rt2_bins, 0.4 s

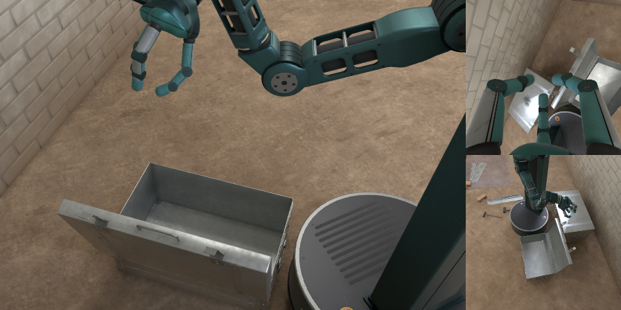R 212 562 955, -26 56 -79, 53 -60 -60, 35, tips 0 -26 152, 22 13 152, -22 13 152. Camera -403 708 1453, 60 -30 -74, -44 -90 1

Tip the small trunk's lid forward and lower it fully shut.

0 128 128 93 128 128 128 194 128 128 128 128 128 128 128 128 128
